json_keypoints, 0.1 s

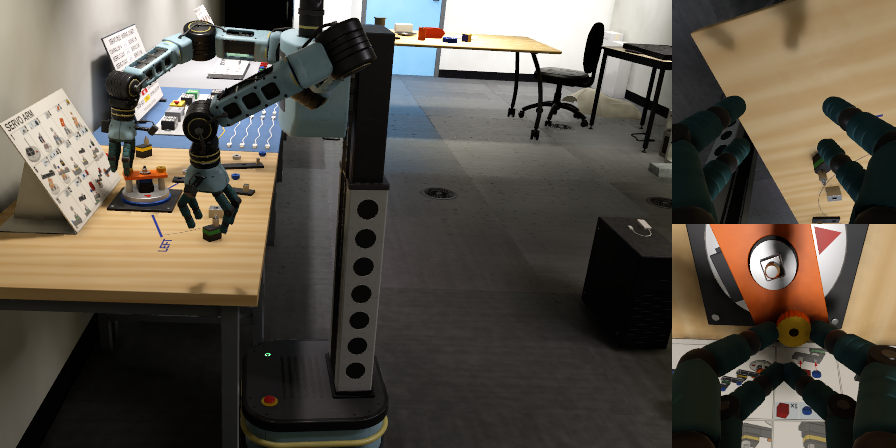R 542 -33 97, 9 0 -100, 2 100 1, 18, tips 18 -10 129, 19 24 131, -19 4 131, -19 -5 131. L 280 439 135, -6 -17 -98, 94 -34 0, 54, tips 19 35 131, 19 -35 131, -19 -35 131, -19 35 131. Base. Camera 201 1788 674, -13 -92 -37, -99 11 6
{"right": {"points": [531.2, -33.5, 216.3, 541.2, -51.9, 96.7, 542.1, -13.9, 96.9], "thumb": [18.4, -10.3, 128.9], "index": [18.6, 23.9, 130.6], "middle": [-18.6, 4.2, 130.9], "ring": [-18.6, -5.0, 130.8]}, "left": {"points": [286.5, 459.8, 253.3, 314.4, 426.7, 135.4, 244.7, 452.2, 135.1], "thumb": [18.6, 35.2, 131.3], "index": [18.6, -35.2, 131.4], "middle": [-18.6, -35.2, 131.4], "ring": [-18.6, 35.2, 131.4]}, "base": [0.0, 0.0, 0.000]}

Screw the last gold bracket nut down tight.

{"right": {"points": [532.6, -39.4, 215.3, 542.6, -51.4, 95.8, 544.0, -29.1, 95.8], "thumb": [19.3, 2.7, 123.7], "index": [16.6, -19.1, 104.1], "middle": [-18.6, -33.3, 100.1], "ring": [-18.6, 31.9, 100.6]}, "left": {"points": [287.2, 458.2, 253.9, 315.2, 425.4, 135.9, 245.3, 450.9, 135.7], "thumb": [18.6, 34.6, 131.5], "index": [18.6, -35.3, 131.5], "middle": [-18.6, -35.3, 131.5], "ring": [-18.6, 35.3, 131.5]}, "base": [-0.1, -0.1, 0.000]}
